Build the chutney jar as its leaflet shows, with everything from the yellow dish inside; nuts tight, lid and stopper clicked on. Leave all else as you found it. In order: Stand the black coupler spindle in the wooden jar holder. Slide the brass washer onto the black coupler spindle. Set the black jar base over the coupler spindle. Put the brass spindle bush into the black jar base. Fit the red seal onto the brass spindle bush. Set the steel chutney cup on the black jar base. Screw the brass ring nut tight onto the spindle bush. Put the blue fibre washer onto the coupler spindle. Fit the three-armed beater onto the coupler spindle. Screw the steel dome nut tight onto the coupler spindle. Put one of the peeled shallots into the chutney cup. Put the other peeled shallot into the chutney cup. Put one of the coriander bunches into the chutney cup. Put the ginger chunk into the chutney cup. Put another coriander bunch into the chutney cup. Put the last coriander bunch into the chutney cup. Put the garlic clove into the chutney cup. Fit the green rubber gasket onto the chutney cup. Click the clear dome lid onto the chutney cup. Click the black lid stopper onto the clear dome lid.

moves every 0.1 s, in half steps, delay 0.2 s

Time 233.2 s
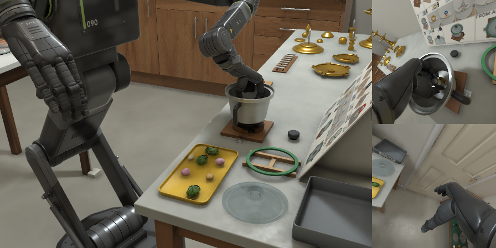C527 R444566403500600500576500435096t515488623i521606624m504606625r487607622l472604602e356552427 L543624522500600500406500467020t515471624i524436625m507436626r490460566l479461559e546557585

L500498503499564501500t501487496i499505498m499507497l501500497
L500498503497596500500i499506498r500500497e497466585
L501498504497614500500t499490498m500507498r500500497l501499497
L500498506499618499500t499488497m500508498r500500497
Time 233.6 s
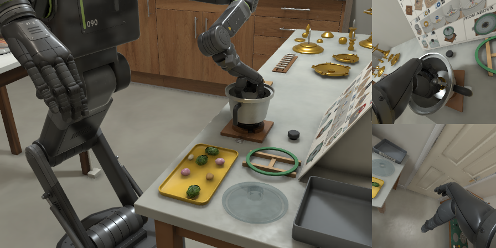C527 R444566403500600500576500435096t515488623i521606624m504606625r487607622l472604602e356552427 L543624521499600500400499499017t517469624i524437625m506436625r490460563l479461557e546553595

L500498506500620500500r500500497l500500498e475466602
L500498503500616500500t498488496r500500497l500500498e479456575
L501498501499598501500l500500498
L501498501496578501500
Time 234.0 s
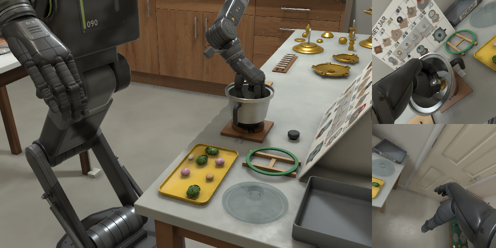C527 R444566403500600500576500435096t515488623i521606624m504606625r487607622l472604602e356552427 L542624522500600501431499572017t517469624i523437625m506436626r490460560l479461554e542546613

L501498501499568501500r500499498l500499498
L501498501499562501500e506460489
L503498500499556501500t498490497i500504499m501507497
L504498501499550499500t497493498i500502500m501506498r499499499l500499499
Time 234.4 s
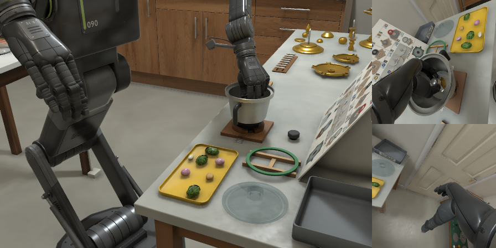C527 R444566403500600500576500435096t515488623i521606624m504606625r487607622l472604602e356552427 L542624522500600501479499598017t516469624i523438624m506436626r491460558l479460552e541539615

Re500498500 L503498500499548499500t497492498i500503500e503508494
L501498501500548500500t497490497i499503499r499498499e500530503
L501500501500556500500t498488497i499504499m499507497l500499500e501544499
L501500501500570500500t499487496e504552487
